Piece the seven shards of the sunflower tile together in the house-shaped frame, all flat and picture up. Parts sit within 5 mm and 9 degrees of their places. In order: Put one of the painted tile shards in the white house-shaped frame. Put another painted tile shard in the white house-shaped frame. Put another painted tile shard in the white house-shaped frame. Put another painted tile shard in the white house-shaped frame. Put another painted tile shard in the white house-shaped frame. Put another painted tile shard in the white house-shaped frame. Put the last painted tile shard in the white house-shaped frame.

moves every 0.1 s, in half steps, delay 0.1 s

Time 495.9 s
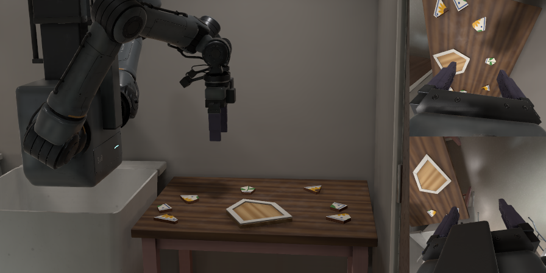C513 R505594662500600500481500402094e453512605 L509602767500600500519500598094e441526799

hold
R500496500 L500496500
R500488500e500488500 L500488500e500488500
R500478500e500476500 L500478500e502478501
R500468500e503466499 L500468500e502468501
R500460500e500460500 L500460500e500460500
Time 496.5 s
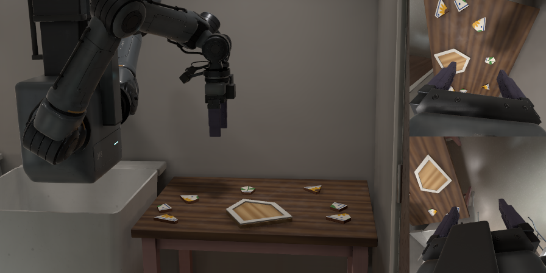C513 R505589662500600500481500402094e452507605 L509597767500600500519500598094e441521799

R500452500e497456503 L500452500e497454497
R500450500e495456502 L500450500e498454495
R500454500e499458502 L500456500e499458497
R500460500e502460501 L500460500e500460500
R500462500e502460501 L500460500e500460500
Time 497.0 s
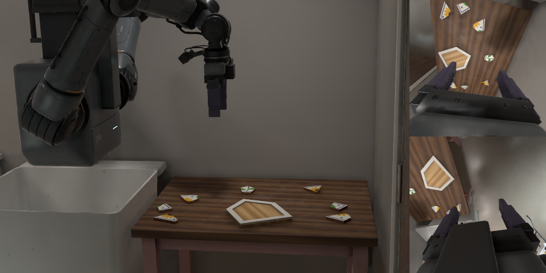C513 R505576662500600500481500402094e452496605 L509584767500600500519500598094e440509799

R500460500e500460500 L500458500e500460500
R500460500e500460500 L500462500e502460501
R500460500e500460500 L500462500e502460501
R500460500e500460500 L500460500e500460500
R500462500e502462501 L500462500e500462500
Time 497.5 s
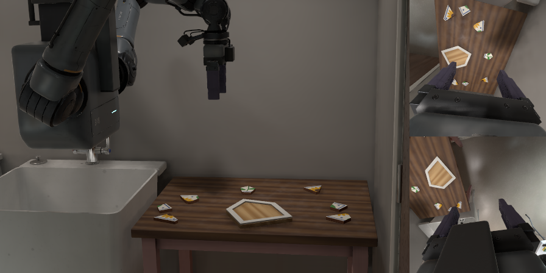C513 R505565662500600500481500402094e452484605 L509573767500600500519500598094e441498799

R500462500e500462500 L500462500e500462500
R500460500e500460500 L500460500e500460500
R500458500e500458500 L500458500e500458500
R502458501e500458500 L500458500e500458500
R500462500e502460501 L500462500e500460500
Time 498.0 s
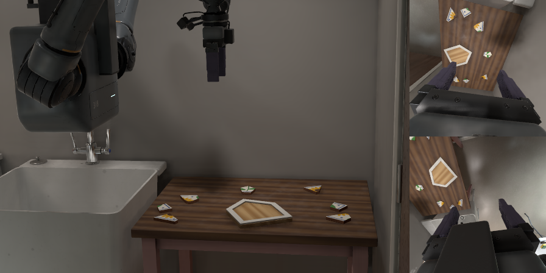C513 R506554662500600500481500402094e452473605 L509561767500600500519500598094e440487799

R500462500e500460500 L500462500e500460500
R500462500e500460500 L500460500e500462500
R500466500e503462499 L500466500e501464503
R500476500e508468497 L500476500e504470506
R500488500e505482498 L500488500e503484503
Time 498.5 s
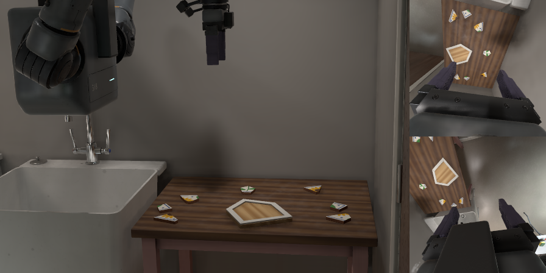C513 R506545662500600500481500402094e453463605 L509552767500600500519500598094e441477799

R500496500
hold
hold
hold
hold
B502499499
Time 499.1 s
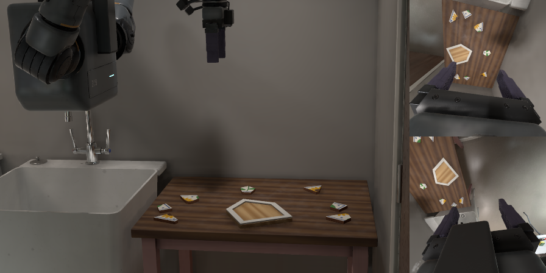C513 R506544662500600500481500402094e453462605 L509552767500600500519500598094e441476799

B510496495
B520492489
B531487484
B539483480
B547480476
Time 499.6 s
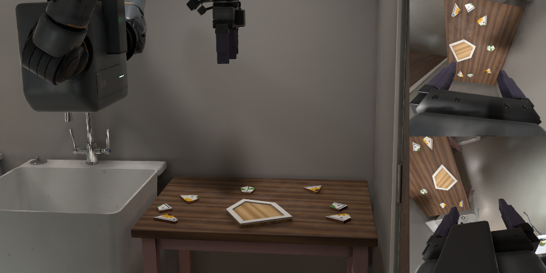C513 R516544650500600500477500403094e460462595 L524552755500600500523500597094e458476790

B553477473
B557475470
B558474469
B558474469
B556475470
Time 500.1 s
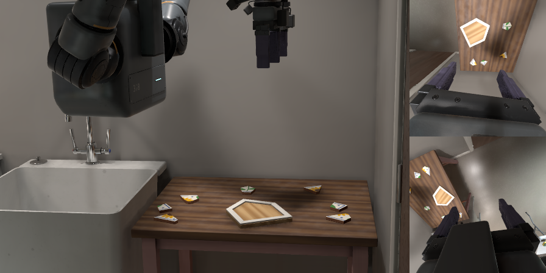C513 R540544618500600500466500406094e478462569 L560552721500600500534500594094e498476763

B553477472
B548480475
B541483479
B532486483
B522490488
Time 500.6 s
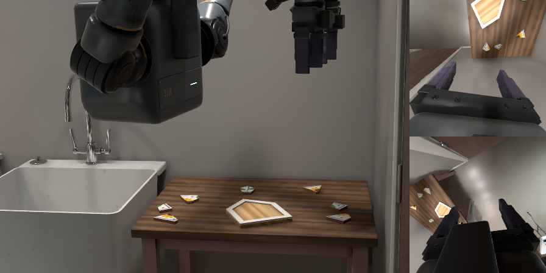C513 R556544590500600500457500410094e490462548 L585552691500600500543500590094e527476739

B512495494
hold
hold
hold
hold
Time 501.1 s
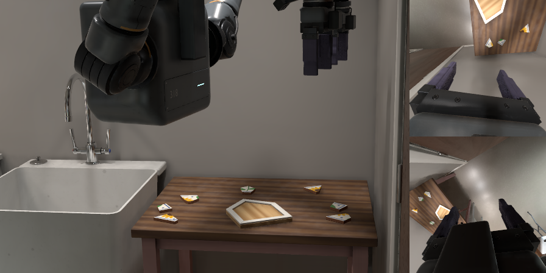C513 R557544587500600500456500410094e491462545 L588552688500600500544500590094e530476736

hold
L503512512500502500471e492496499
L506526527500506500500e486496502
L508550545500508500500e486500507
L511572560500510500500e490508513
L511590564500510500500e503526523
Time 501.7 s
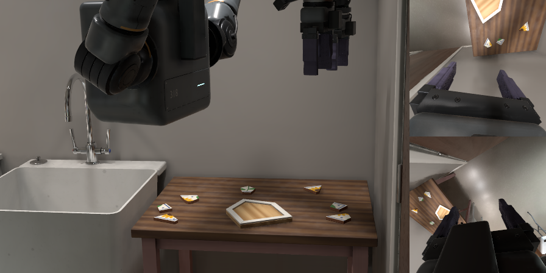C513 R557544587500600500456500410094e491462545 L589560695500600500548500588090e528476738

L511598560501510498500
L511604555501510498500
L510606551501510498500
L509610548501510498500
L507610547500510500500e529546517
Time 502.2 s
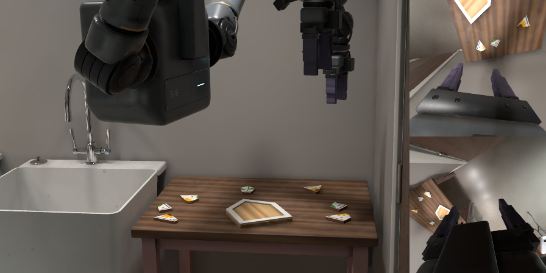C513 R557544587500600500456500410094e491462545 L592588711500600500556500583065e534489745

L508610545500508500500e532546512
L509610543501508498500
L508612541501508498500
L510612542501508498500
L508612541501506498500
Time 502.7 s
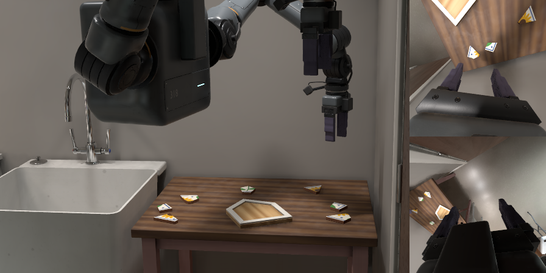C513 R557544587500600500456500410094e491462545 L595619723500600500563501578065e543505749

L507612538501506498500
L507614538501506498500
L507614538500506500500
L509610535500506500500
L508600532501506498500
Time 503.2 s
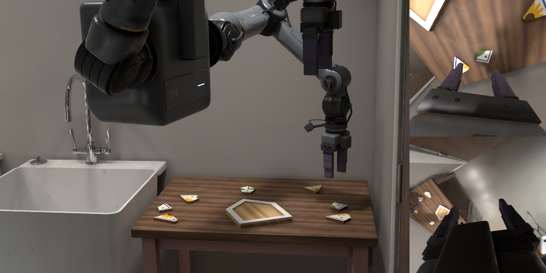C513 R557544587500600500456500410094e491462545 L597650734499600499567501574065e547531752

L505576524501506498500
L502548514
L504522506
hold
L502500501
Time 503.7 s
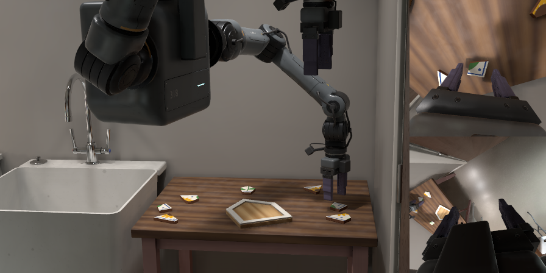C513 R557544587500600500456500410094e491462545 L597665738500600500570500572065e546543752

hold
hold
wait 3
L501512498
L502524496
L502532496
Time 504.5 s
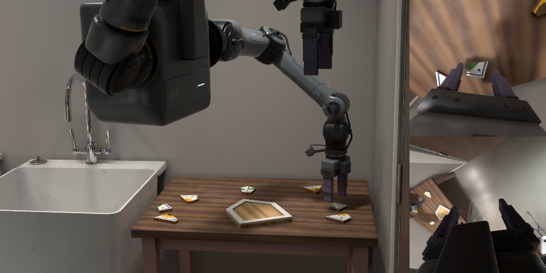C513 R557544587500600500456500410094e491462545 L598667738500600500570500572065e546546752

L503530499500500500473
L500520500
L499510502
hold
hold
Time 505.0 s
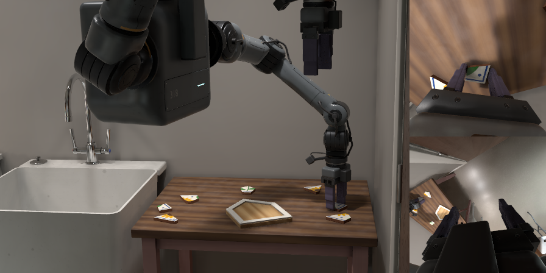C513 R557544587500600500456500410094e491462545 L598672738500600500570500572046e546551751

hold
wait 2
L498484499502500501490
L498468499
L502460501
L500464500
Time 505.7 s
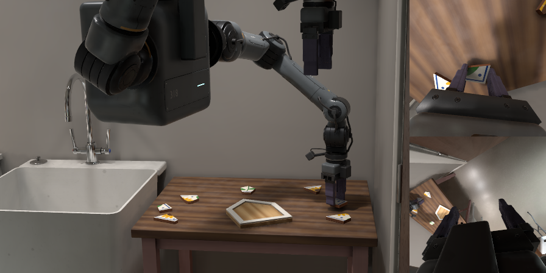C513 R557544587500600500456500410094e491462545 L598666738500600501570500572046e546545752

L501478498
hold
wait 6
L499500502
hold
hold
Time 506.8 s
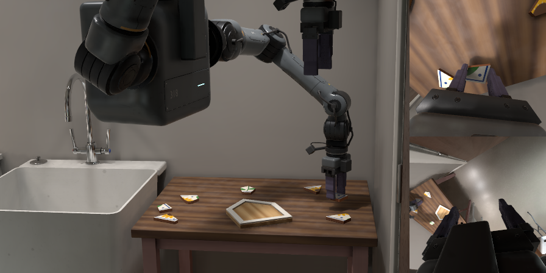C513 R557544587500600500456500410094e491462545 L598664738500600500570500572045e546543752

hold
L486494496500512500500
L467488490500528500500
L444480479498548499500
L423476470498568499500
L410478466500580500500
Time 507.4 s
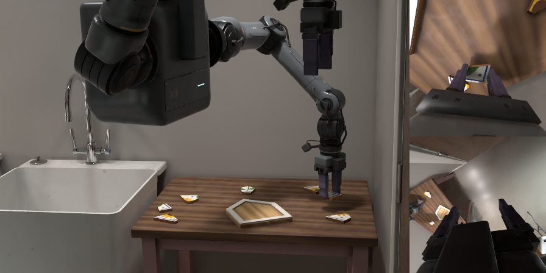C513 R557544587500600500456500410094e491462545 L589660735500600500587500549045e547529752

L402482465500584500500
L400488464500586500500
L400492464499586502500
L401498462499586502500
L403502463498586499500
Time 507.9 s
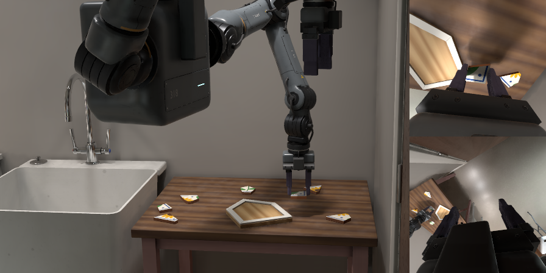C513 R557544587500600500456500410094e491462545 L561657725500600501595500470046e549516749

L401506462498586499500
L404510466500584500500
L410516466500580500500
L419518471500572500500
L444518479500550500500
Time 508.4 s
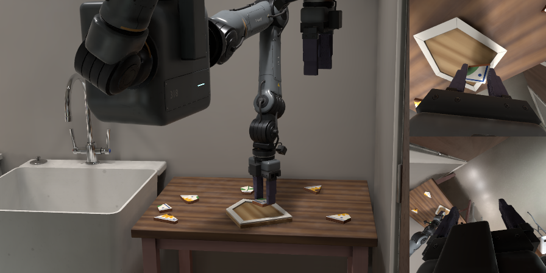C513 R557544587500600500456500410094e491462545 L535660715500600500546500411045e548524751

L468518488500528500500
L486514496500512500500
L496508498500504500500
hold
hold
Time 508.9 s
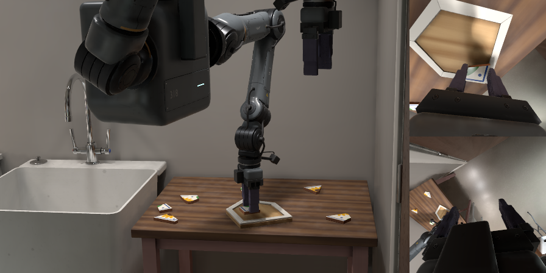C513 R557544587500600500456500410094e491462545 L529663713500600500527500404045e547529752

hold
L501506503500502500500
L501514503500504500500
L500520500
L500520500
L497516497
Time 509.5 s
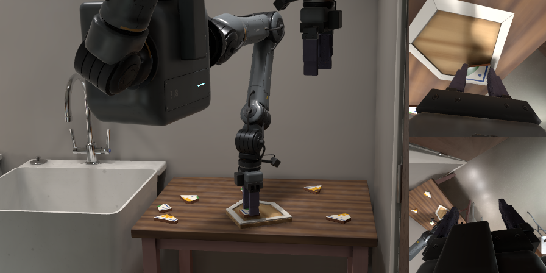C513 R557544587500600500456500410094e491462545 L529666713500600500526500403045e545533753

L498510495500500500514
L498506495500500500506
hold
L501500498
hold
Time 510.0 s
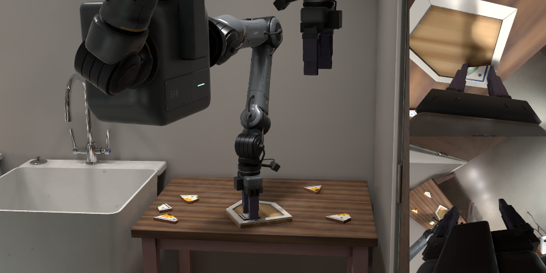C513 R557544587500600500456500410094e491462545 L528668712500600500526500403054e544535754

hold
hold
hold
L502490501500498500500
L508478501500494500538
L534468502500480500500
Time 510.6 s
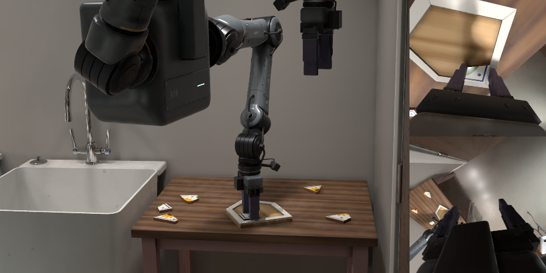C513 R557544587500600500456500410094e491462545 L529667712500600500527500404051e545532753

L561464501500464500500
L591472501500448500500
L611482501499436502500
L619490503499430502500
L623498504500428500500
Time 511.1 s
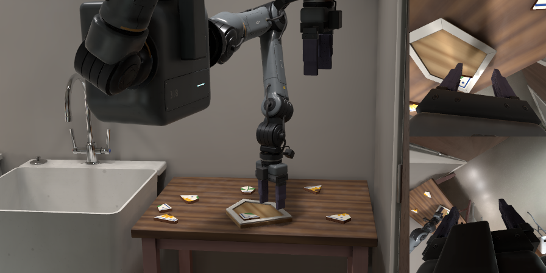C513 R557544587500600500456500410094e491462545 L551660712500600500566500425081e548525751

L624506503500428500500
L622512502502428501500
L616520501502432501500
L605524501500438500500
L578520502501454498500
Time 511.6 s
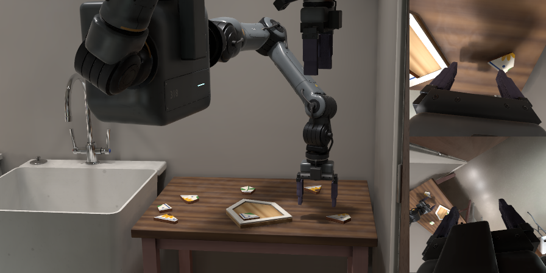C513 R557544587500600500456500410094e491462545 L585663713500600500599500483089e546546752

L550514500501470498500
L524508500500486500500e497536492
L506502501e496514498
hold
hold
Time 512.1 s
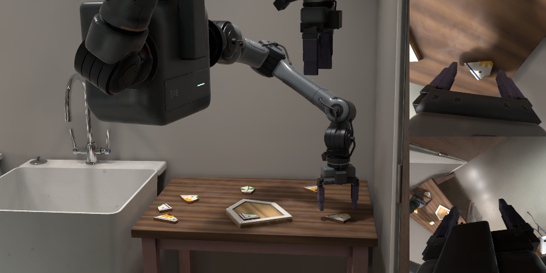C513 R557544587500600500456500410094e491462545 L594665713500600500600500503089e546554750

hold
hold
hold
L501512498
L502522495
L502528495
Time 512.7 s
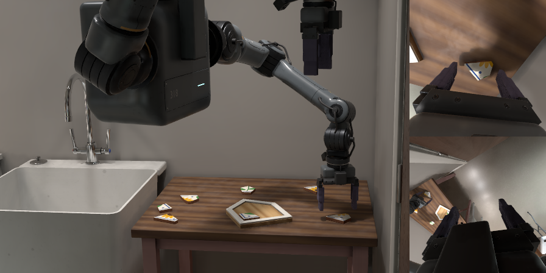C513 R557544587500600500456500410094e491462545 L594667713500600500600500502089e545556749

L503526499501500498472
L502518501
L500510500
hold
L500500500
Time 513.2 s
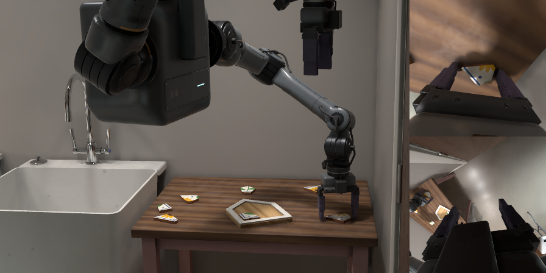C513 R557544587500600500456500410094e491462545 L595672713500600500600500502077e545560748

hold
hold
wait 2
L500484500
L500468500
L502460501
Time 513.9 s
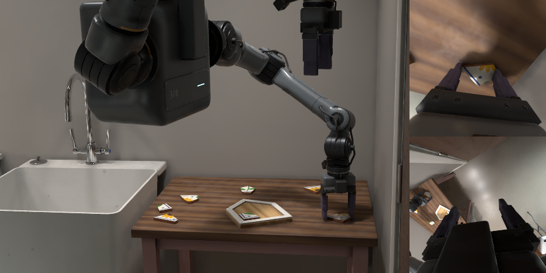C513 R557544587500600500456500410094e491462545 L594670713501600500600499502070e545557749

L500464500
L500480500
L500494500
L498500499
hold
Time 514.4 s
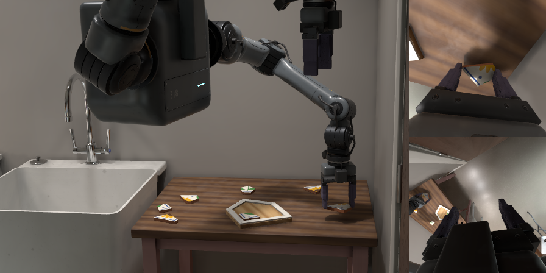C513 R557544587500600500456500410094e491462545 L595664713500600500600500502070e546553750

L497498501
L483494503500504500500
L465488509500508500500
L436480515500514500500
L409474518500520500500
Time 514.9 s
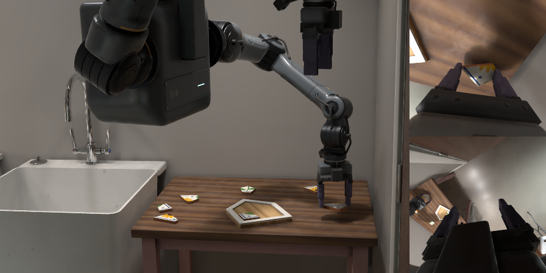C513 R557544587500600500456500410094e491462545 L589662714501600500600499498070e546542752

L390476521499524502500
L383482522499526502500
L382490524499526502500
L379496525500526500500
L382502524498526499500
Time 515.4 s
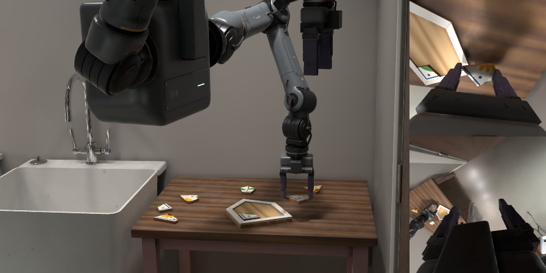C513 R557544587500600500456500410094e491462545 L558657720500600500597500475070e550517749

L382508524498524499500
L388514525500524500500
L399518521500522500500
L430520515500516500500
L457520509500510500500
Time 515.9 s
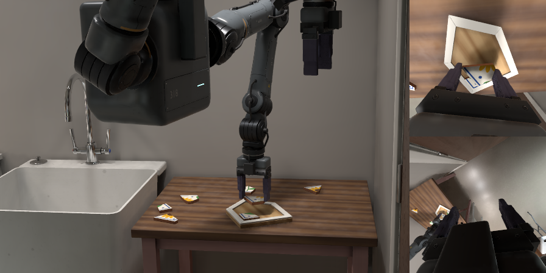C513 R557544587500600500456500410094e491462545 L528660726500600500589500454070e548521750

L481514503
L496508500
hold
hold
hold
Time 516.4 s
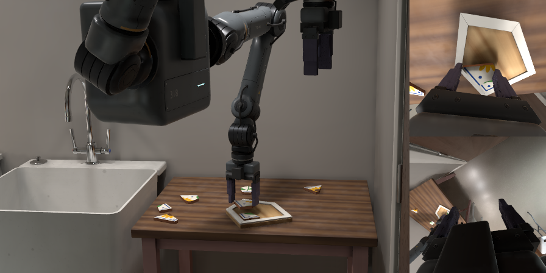C513 R557544587500600500456500410094e491462545 L524663727500600500587500451070e547524751

L500508500
L500516500
L500518500
L500518500
L495516498
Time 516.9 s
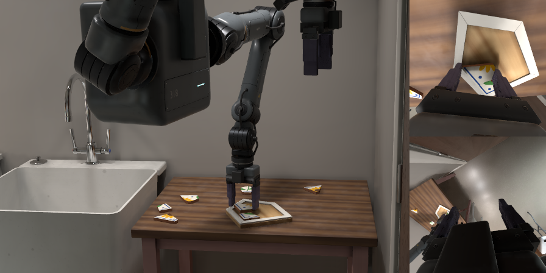C513 R557544587500600500456500410094e491462545 L524667727500600500587500451070e546528753

L492510494
L494504495
hold
hold
L500500500500500500514
L500500500500500500505
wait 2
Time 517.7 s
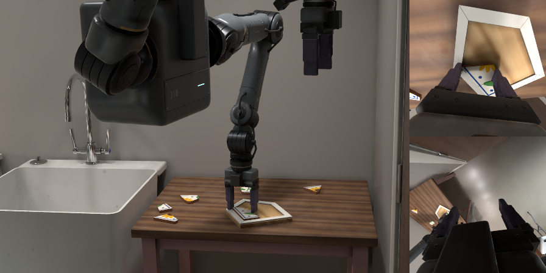C513 R557544587500600500456500410094e491462545 L523668726500600500587500451070e545530753

hold
hold
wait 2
L499490502
L500478509500500500496
L505468533500498500500
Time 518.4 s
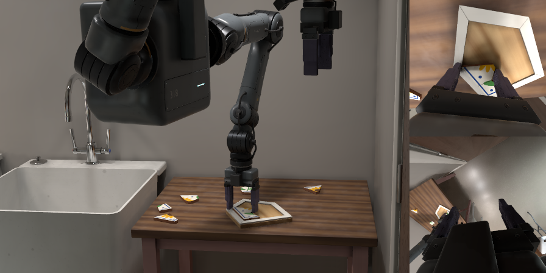C513 R557544587500600500456500410094e491462545 L523667727500600500587500451075e546527752

L506462560
L509468587500498500506
L513478609500496500500
L513486618500496500500
L514492620500496500500
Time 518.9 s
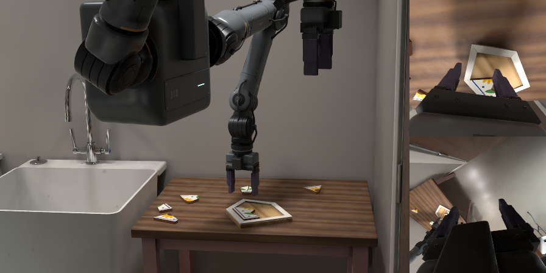C513 R557544587500600500456500410094e491462545 L526659749500600500589500454071e550517749

L514502620500496500500
L513510618500496500500
L512516610500496500500
L510520601500496500500
L508522571
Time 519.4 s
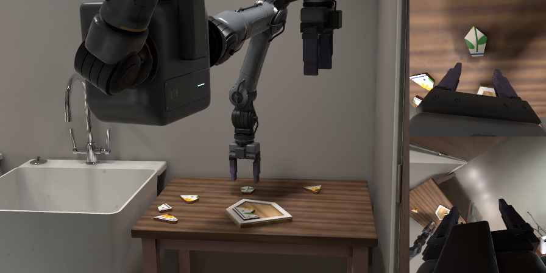C513 R557544587500600500456500410094e491462545 L529661781500600499590500457071e546525752

L505522542503498499500
L503516517
L502510505
hold
L501502498
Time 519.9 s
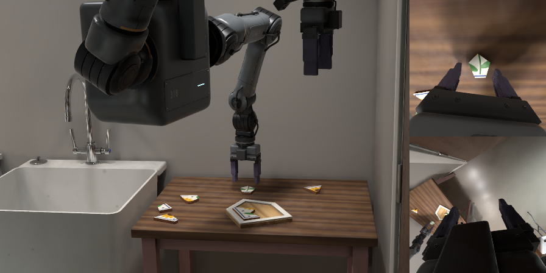C513 R557544587500600500456500410094e491462545 L530665789500600500591500458071e544530754

hold
hold
L502510501
L503522499
L501528498
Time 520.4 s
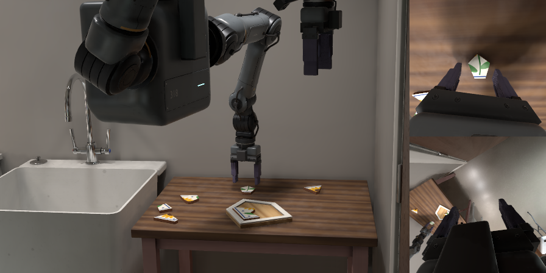C513 R557544587500600500456500410094e491462545 L531667789500600500591500458071e543531754

L500526500500500500472
L502518501
L500508500
L500502500
hold
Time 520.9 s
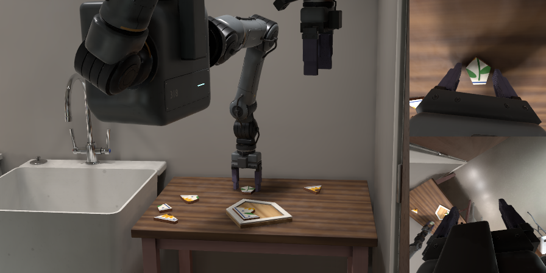C513 R557544587500600500456500410094e491462545 L531672789500600500591500458057e541535755

hold
hold
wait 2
L500484500
L500468500
L501462503
